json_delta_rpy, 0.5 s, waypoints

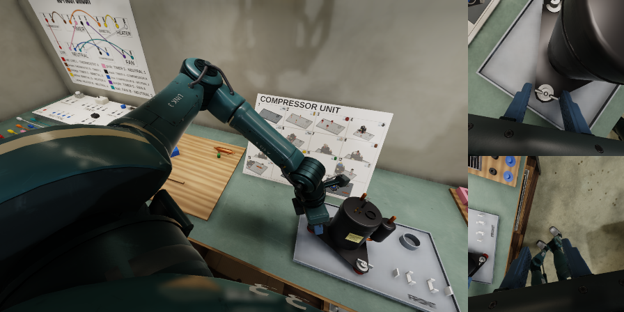R 366 -329 278, -1 0 -100, -57 -82 1, 48. L 451 128 51, 26 -23 -94, -64 -77 1, 44. Base. Head 48 41. Camera 85 63 555, 50 56 -66, 75 -67 0

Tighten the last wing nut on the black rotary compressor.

{"right": {"position": {"x": 0.1, "y": 0.0, "z": 0.1}}, "left": {"position": {"x": 1.5, "y": 0.2, "z": 0.1}, "rotation": {"roll": 0.1, "pitch": -0.1, "yaw": -11.1}, "grip": 0.00}, "base": {"forward": 0.0, "left": 0.1, "turn_left": 0.0}}
